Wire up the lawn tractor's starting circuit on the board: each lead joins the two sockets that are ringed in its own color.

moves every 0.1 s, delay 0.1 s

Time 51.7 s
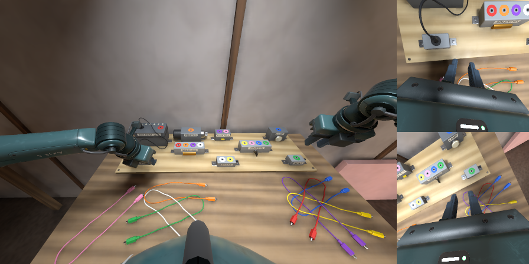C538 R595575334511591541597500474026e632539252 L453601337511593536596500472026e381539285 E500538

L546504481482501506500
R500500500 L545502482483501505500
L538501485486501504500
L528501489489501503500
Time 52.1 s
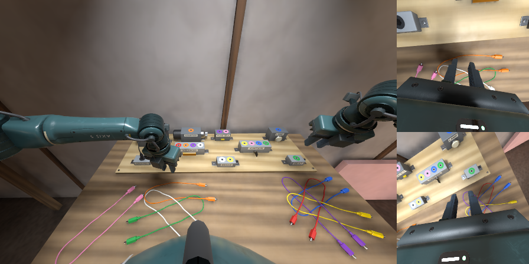C538 R595575334511591541597500474026e632539252 L473602329503599511596500471026e400538302 E500538

L515501494
L505500498
hold
hold
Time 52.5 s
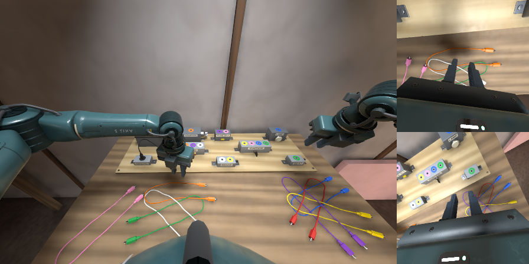C538 R595575334511591541597500474026e632539252 L481603326500600501595500470026e409539307 E500538

B500499499
B501496492
B501490480
B502483466
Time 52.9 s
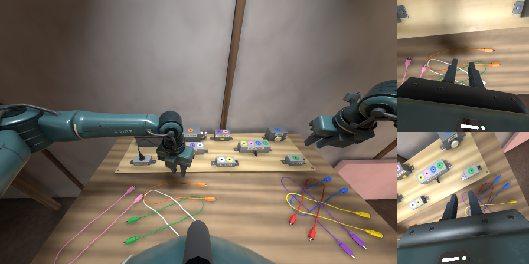C538 R595575334511591541597500474026e633539251 L481603326500600501595500470026e409539307 E500538

B502477454
B502472443
B502468436
B503466431
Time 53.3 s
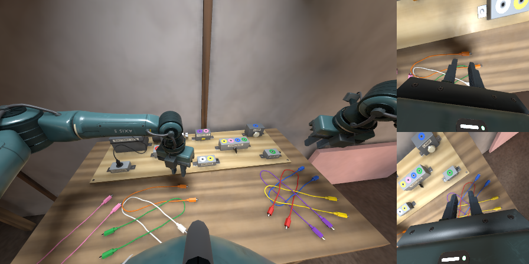C538 R595575334511591541597500474026e632539252 L481603326501600501595500470026e409539307 E500538

B503465429
B503466430
B502467434
B502470440
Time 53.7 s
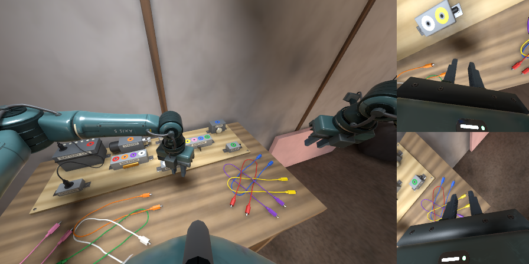C538 R595575334511591541597500474026e635539248 L481603326500600501595500470026e412539309 E500538

B502475449
B502481460
B501487473
B501494487
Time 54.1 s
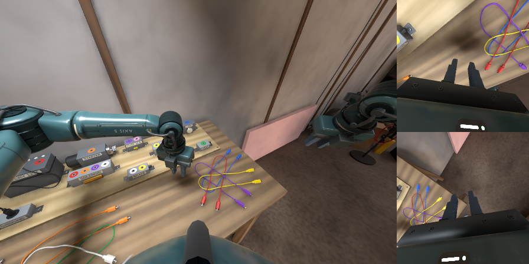C538 R595575334511591541597500474026e633539250 L480603326500600501595500470026e410539308 E500538

hold
hold
hold
hold
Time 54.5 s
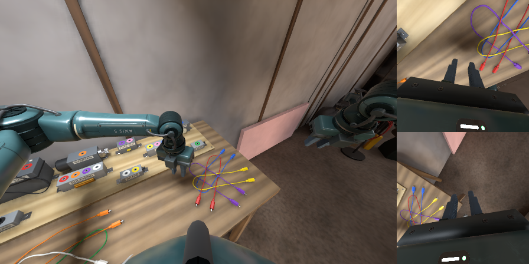C538 R595575334511591541597500474026e632539252 L481603326500600501595500470026e409539307 E500538

hold
hold
L505501498496500501500
L510503495492500503500
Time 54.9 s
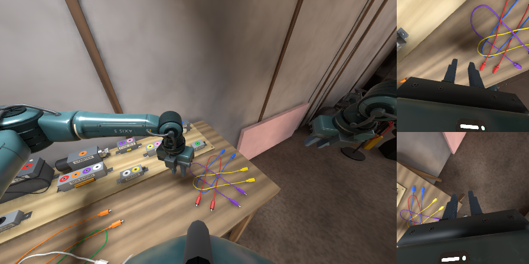C538 R595575334511591541597500474026e632539252 L481603326500600501595500470026e408539307 E500538

L515505494488501504500
L517505492485501505500
L518505492484501505500
L519505491484501505500
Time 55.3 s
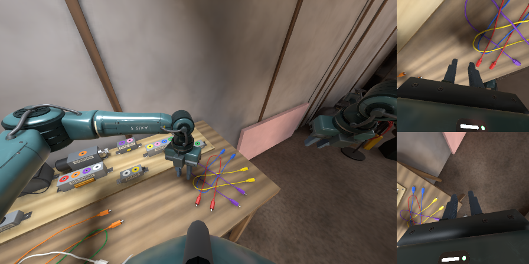C538 R595575334511591541597500474026e632539252 L486604323495599485595500469026e418541311 E500538

L519505491483501505500
L518504491483501506500
L517506491484500506500
L516508491485500505500
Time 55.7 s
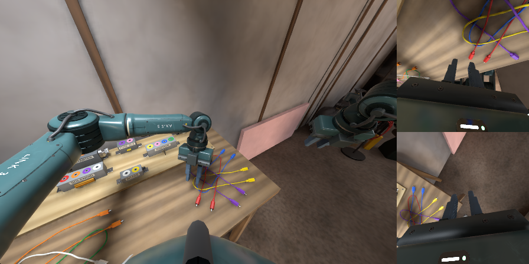C538 R595575334511591541597500474026e632539252 L494606320487591461595500468026e433546313 E500538

L511512490484501505500
L506514490484501505500
L501514491487501505500
L498512493490501504500e516509497
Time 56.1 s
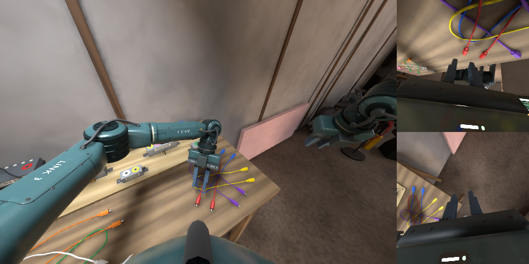C538 R595575334511591541597500474026e632539252 L499611316480578441595500467026e446553313 E500538

L498511494e509502499
L499510496498500501500e503499499
L499507498
L499504499
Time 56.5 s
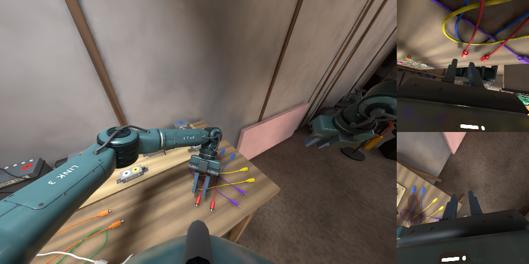C538 R595575334511591541597500474026e632539252 L499616313476571433594500467026e451555312 E500538

hold
hold
hold
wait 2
L500503497
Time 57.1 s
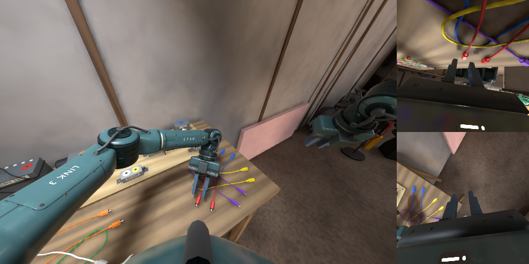C538 R595575334511591541597500474026e632539252 L498617313476571433594500467026e451556312 E500538

L499506494
L499508494
L499509496
L500509497
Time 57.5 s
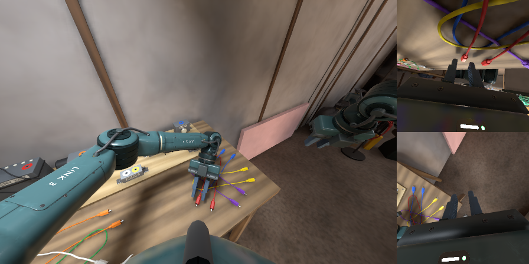C538 R595575334511591541597500474026e632539252 L498619311476571433594500467026e450557312 E500538

L500509499
L500507500
L500505500
hold
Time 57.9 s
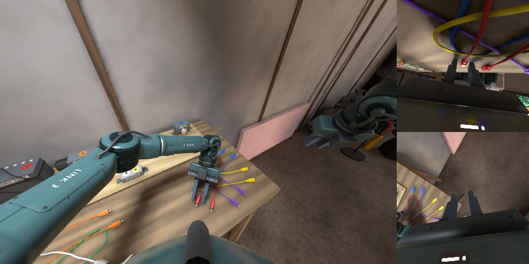C538 R595575334511591541597500474026e632539252 L498622310476571433594500467026e450559311 E500538

L500501500
L500500500500500500474
hold
hold
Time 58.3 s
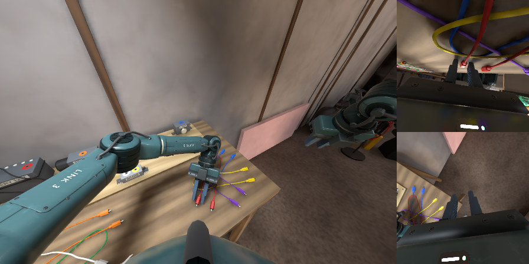C538 R595575334511591541597500474026e632539252 L498623310476571433594500467019e450559311 E500538

hold
hold
hold
L497488501502500499500
L494474502504500498500
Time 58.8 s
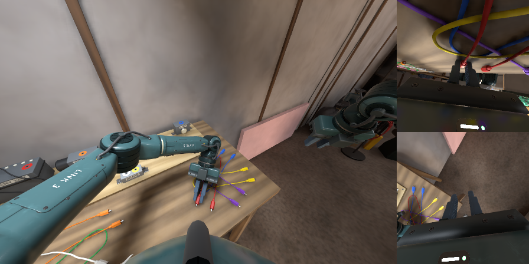C538 R595575334511591541597500474026e632539252 L498623310476571433594500467013e450559311 E500538

L494461504509500496500
L497454506514500495500
L505450508516500494500
Re500500501 L512451509516501494500e491460502
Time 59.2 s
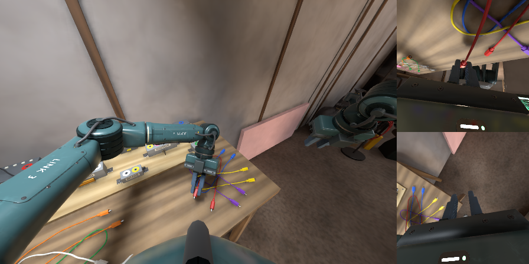C538 R595575334511591541597500474026e632539252 L496608312480580444594500466013e440548314 E500538

L516451511516501494500
L517451511516500494500
L517451511517500494500
L517451511517501494500
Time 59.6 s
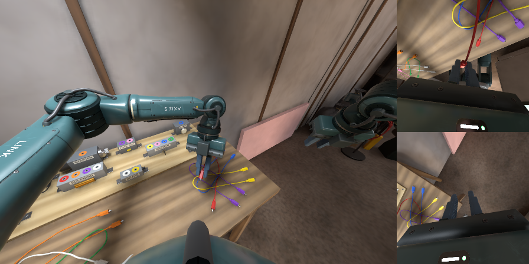C538 R595575334511591541597500474026e632539252 L501590315487592462594500466013e437532314 E500538

L518450511517501494500
L518450511516500494500
L517450511516500493500e504466490
L517450512517501493500
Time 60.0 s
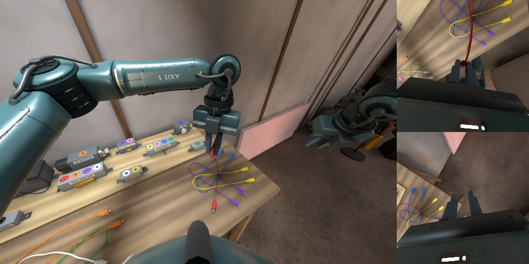C538 R595575334511591541597500474026e632539252 L509566320496599490594500465013e438518311 E500538

L517449512517501494500
L517449511517501494500
L517449511517500493500
L517449511517500493500
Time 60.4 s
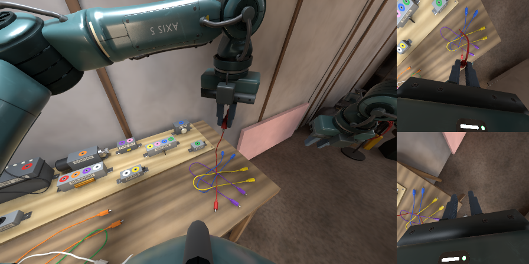C538 R595575334511591541597500474026e632539252 L517544325505599514593500464013e441505306 E500538

L517448511517501493500
L517448511517501493500
L517448511517500493500
L517448511516500494500
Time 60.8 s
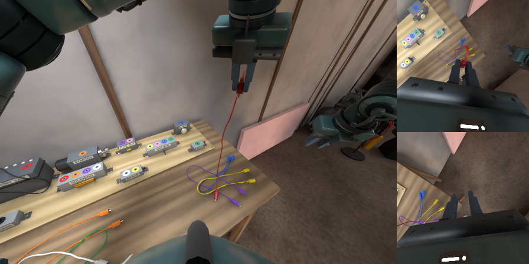C538 R595575334511591541597500474026e632539252 L523525329514592535593500463013e444494300 E500538

L514455509514501495500
L511466507511501496500
L505481504507500497500
hold
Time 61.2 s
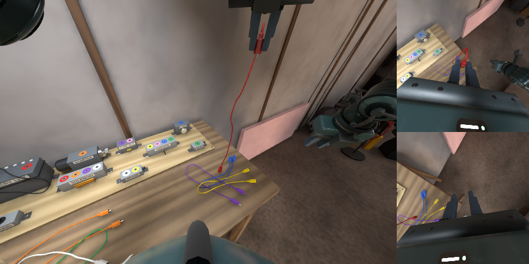C538 R595575334511591541597500474026e632539252 L530503333523580555593500462013e449488294 E500538

L500500500
hold
hold
hold
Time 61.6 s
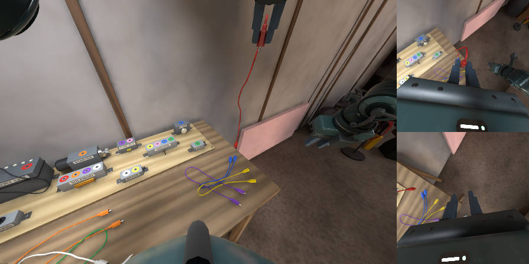C538 R595575334511591541597500474026e632539252 L530501333523579557593500462013e449487294 E500538

hold
hold
hold
hold
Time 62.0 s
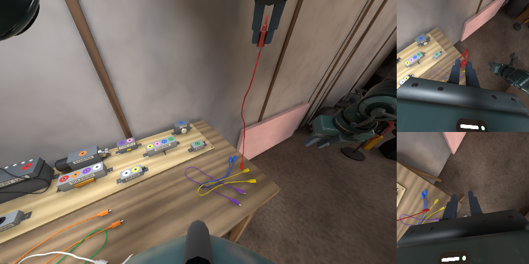C538 R595575334511591541597500474026e632539252 L530502333523579557593500462013e449487294 E500538

hold
B499502501
B495505504
B488511509
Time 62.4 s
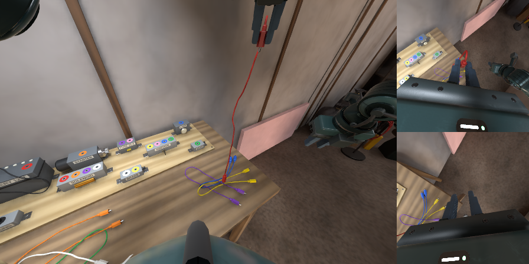C538 R595575334511591541597500474026e632539252 L530502333523579557593500462013e449487294 E500538

B482517514
B477522518
B472526521
B467529524
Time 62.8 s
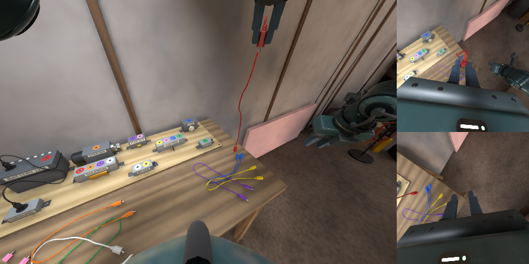C538 R595575334511591541597500474026e632539252 L530502333523579557593500462013e449487294 E500538

B464532526
B463535528
B462536529
B461535530
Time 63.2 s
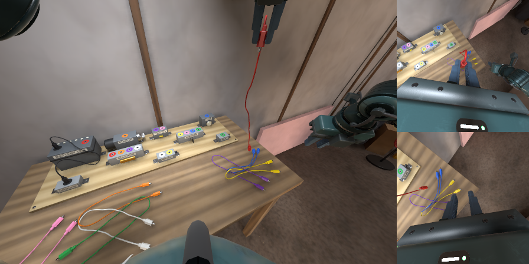C538 R595575334511591541597500474026e630539251 L530502333523579557593500462013e446487291 E500538

L500500500 B462534529
B464533527
B467530525
B471527522
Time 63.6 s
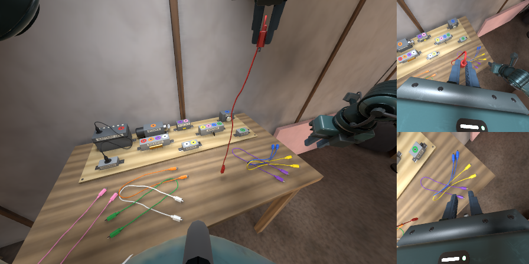C538 R595575334511591541597500474026e632539252 L530502334523579557593500462013e449487294 E500538

B476522518
B481518514
B487512510
B493507506
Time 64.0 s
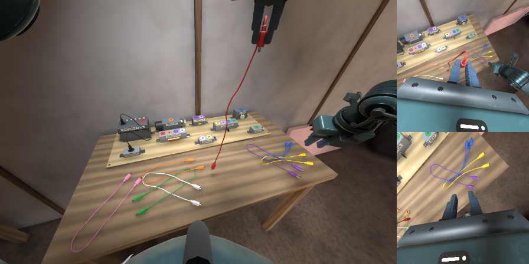C538 R595575334511591541597500474026e632539252 L530502334523579557593500462013e449487294 E500538

hold
hold
hold
hold
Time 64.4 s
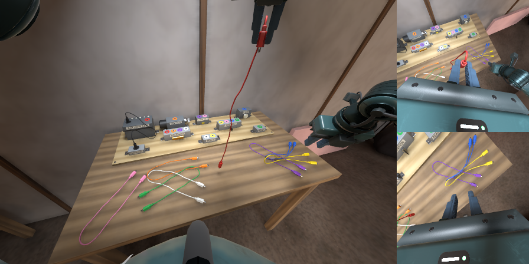C538 R595575334511591541597500474026e632539252 L530502334523579557593500462013e449487294 E500538

hold
hold
hold
hold
